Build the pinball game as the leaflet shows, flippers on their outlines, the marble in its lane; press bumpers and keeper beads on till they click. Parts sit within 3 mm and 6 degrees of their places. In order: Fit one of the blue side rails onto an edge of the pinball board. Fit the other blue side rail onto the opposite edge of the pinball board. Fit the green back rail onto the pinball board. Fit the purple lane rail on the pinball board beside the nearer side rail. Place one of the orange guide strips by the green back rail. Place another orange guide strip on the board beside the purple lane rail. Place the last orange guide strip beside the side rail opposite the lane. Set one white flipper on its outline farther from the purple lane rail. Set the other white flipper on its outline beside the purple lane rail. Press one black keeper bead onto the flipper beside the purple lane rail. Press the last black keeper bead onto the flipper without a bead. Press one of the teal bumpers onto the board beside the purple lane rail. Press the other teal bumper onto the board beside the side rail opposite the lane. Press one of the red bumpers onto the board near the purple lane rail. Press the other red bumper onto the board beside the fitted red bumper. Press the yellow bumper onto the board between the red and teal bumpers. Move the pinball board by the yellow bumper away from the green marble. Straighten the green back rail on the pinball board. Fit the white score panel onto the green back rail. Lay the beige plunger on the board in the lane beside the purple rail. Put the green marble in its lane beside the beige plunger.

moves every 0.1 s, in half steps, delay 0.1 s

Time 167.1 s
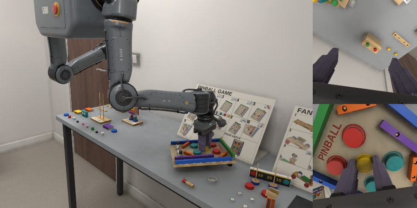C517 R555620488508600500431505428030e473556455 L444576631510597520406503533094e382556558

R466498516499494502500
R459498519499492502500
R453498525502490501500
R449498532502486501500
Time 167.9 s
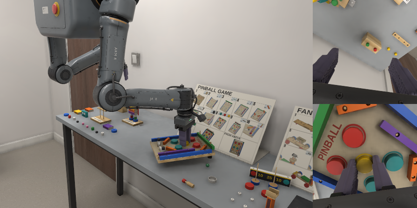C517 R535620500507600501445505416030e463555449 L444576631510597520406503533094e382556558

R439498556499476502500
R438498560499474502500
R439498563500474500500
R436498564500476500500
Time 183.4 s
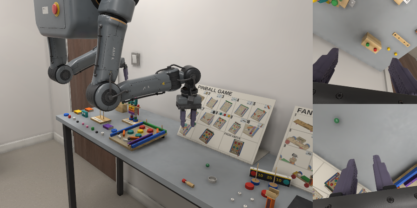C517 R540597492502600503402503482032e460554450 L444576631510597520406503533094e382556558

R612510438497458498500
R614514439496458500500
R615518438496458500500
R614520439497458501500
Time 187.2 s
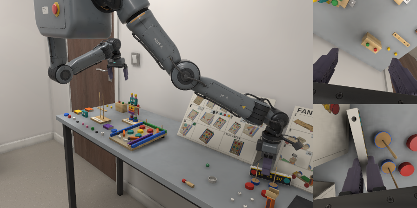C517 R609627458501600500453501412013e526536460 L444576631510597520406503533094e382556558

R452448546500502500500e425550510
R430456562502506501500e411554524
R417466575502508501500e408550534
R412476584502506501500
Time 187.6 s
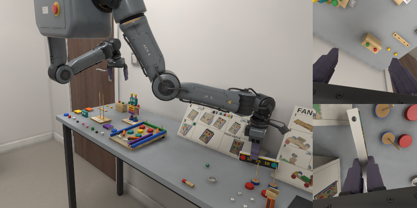C517 R598617468501600501450501413013e510547462 L444576631510597520406503533094e382556558

R412482587502506501500
R413484585500508500500
R411486586501508498500
R410490587503506499500
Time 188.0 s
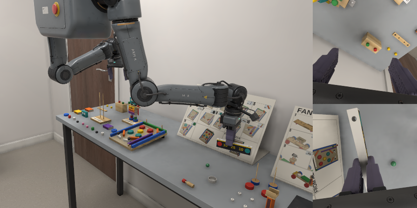C517 R578612487502600501446502416013e491554468 L444576631510597520406503533094e382556558

R411492586502506501500
R413492585502506501500
R412494587503506499500
R412496584503508499500
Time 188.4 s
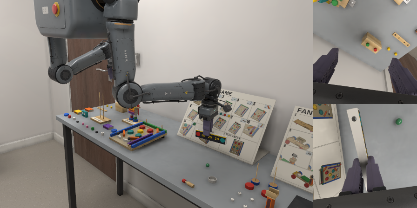C517 R558610506503600502442503419013e476556467 L444576631510597520406503533094e382556558

R412496584502508501500
R413496585502506501500
R415496586503506499500
R413498585503508499500
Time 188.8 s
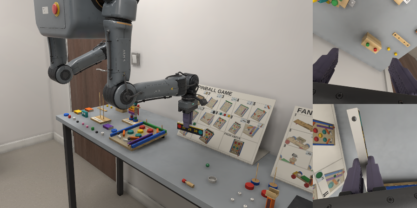C517 R539609525504600503437505422013e470556463 L444576631510597520406503533094e382556558

R412500584502508501500
R413500585502506501500
R413500585503506499500
R416502584503506499500
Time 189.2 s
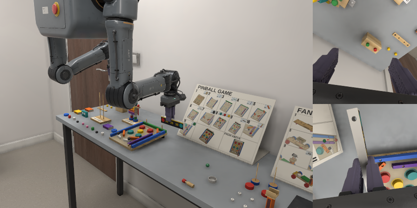C517 R519609544505600504433506426013e472556462 L444576631510597520406503533094e382556558

R419504579500506500500
R430504569502506501500
R443504556503504499500
R464508534
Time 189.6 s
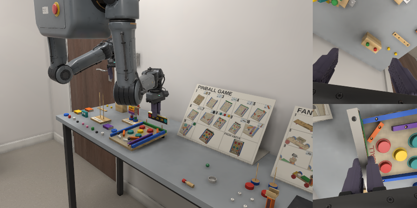C517 R502610561505600504430507429013e477556469 L444575631510597520406503533094e382556558

R484510518
R493508507
R496504502500502500500
hold
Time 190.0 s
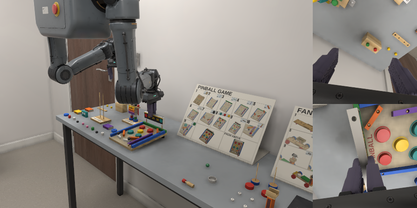C517 R498612564506600505429507430013e478556473 L444576631510597520406503533094e382556558

hold
R502500501
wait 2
R500502500502498501500
R499506502501498503500
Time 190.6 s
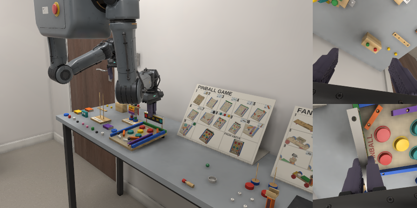C517 R498612565506600505429507430013e478556473 L444576631510597520406503533094e382556558

R499510502
R501510503
R502510501
R500512500
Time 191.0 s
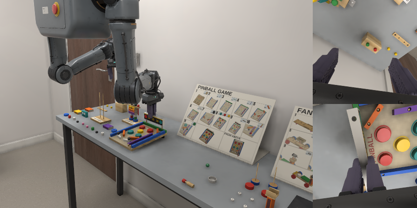C517 R498614565505600505429507430013e477556474 L444576631510597520406503533094e382556558

R500512500
R502510501
R502510501
R502510501
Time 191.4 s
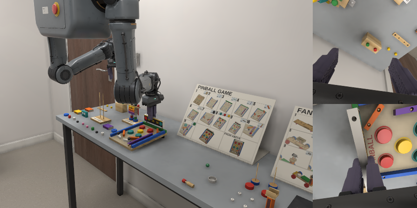C517 R498616565505600505429507430013e476556474 L444576631510597520406503533094e382556558

R500510500
R500510500
hold
hold
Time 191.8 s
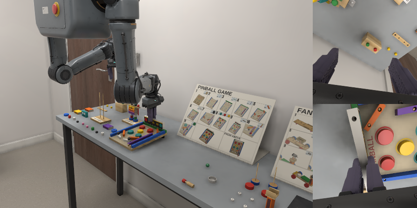C517 R498618565505600505429507430013e476556474 L444576631510597520406503533094e382556558

hold
R500502500500500500510
R500502500500500500506
hold
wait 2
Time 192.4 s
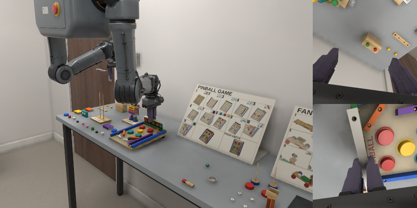C517 R498619565505600505429507430013e476556474 L444576631510597520406503533094e382556558

hold
R500492500
R498476499
R501458487
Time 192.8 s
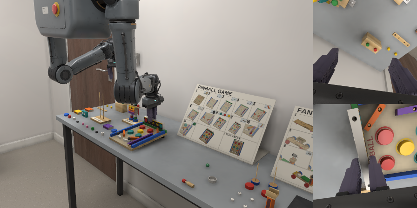C517 R498617565505600505429507430019e476556474 L444576631510597520406503533094e382556558

R507440462
R510446454e505502463
R504472474e511500483
Re513498501
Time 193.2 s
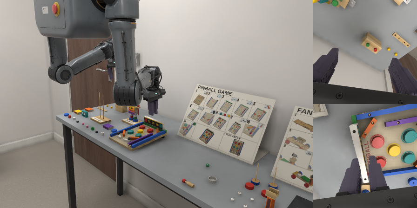C517 R500606558505600505429507430019e477556468 L444576631511597520406504533094e382556558

hold
R501502498e515498510
Re518498513
Re515498514
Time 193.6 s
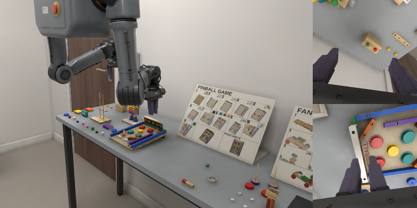C517 R500606558505600505429507430019e479556469 L444576631510597520406503533094e382556558

Re516498515
R503498492500500500506
R513490449499500502500
R526482403497502501500e524498416
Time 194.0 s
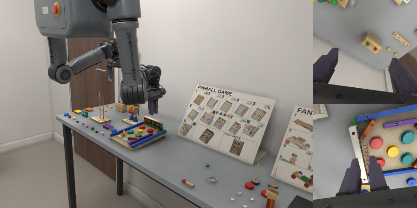C517 R500606556504600505429507429019e482555470 L444575632510597520406503533094e382556558

R532484381497502501500e518492400
R531488383499502502500e497490399
R530494384499502502500
R531498383496502502500
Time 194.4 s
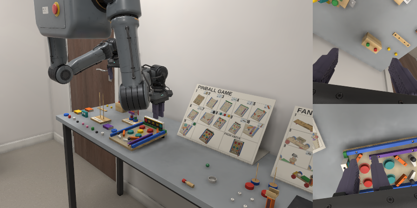C517 R507602530503600504428506431025e484554450 L444576631511597520406503533094e382556558

R534502379
R534506382
R531510383497502501500e414484464
R533514384e409488490
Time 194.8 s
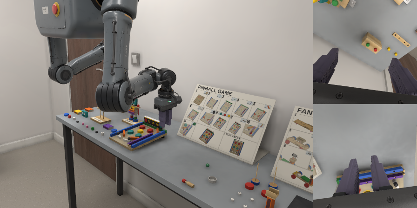C517 R514603504502600503428504431025e470551433 L444576631511597520406504533094e382556558

R536518383497502501500e403494522
R534522382
R534530382497502501500
R532538385496502500500
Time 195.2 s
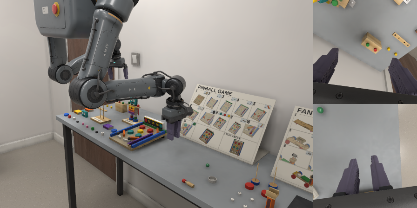C517 R522607478501600502427502432025e449549438 L444576631511597520406503533094e382556558

R520534416497502501500
R505518463
R500506493
hold
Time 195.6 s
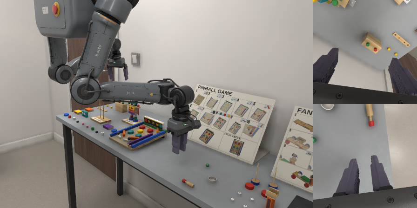C517 R526612463501600502426502433025e442551456 L444576631511597520406503533094e382556558

hold
hold
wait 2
R501500498498500499500
R505502496
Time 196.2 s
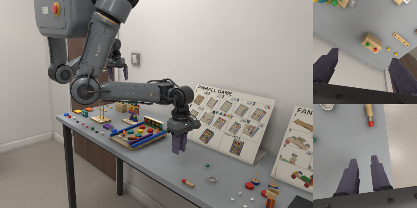C517 R526612464501600501426501433025e442550455 L444576631510597520406503533094e382556558

R511502490496500500500
R517502487492500497500e505500484
R523504482490500496500e500498488
R526506481492500495500e505500489
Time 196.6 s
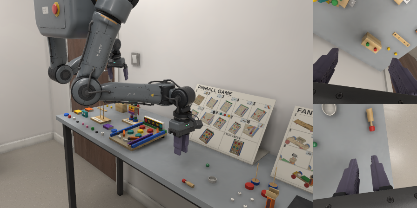C517 R528612462502600497426500433025e443551453 L444575631511597520406503533094e382556558

R530506479491498492500e508500484
R534506479489498491500e508498479
R538506481489500491500e509496475
R540508482490498489500e512498474
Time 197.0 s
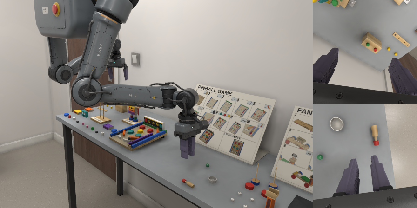C517 R535614457507599489427498432025e445551449 L444575631510597520406503533094e382556558

R538510484493498489500e512498474
R537510490496498488500e512498474
R532512494499496487500e513496472
R526514500500496488500e513494472
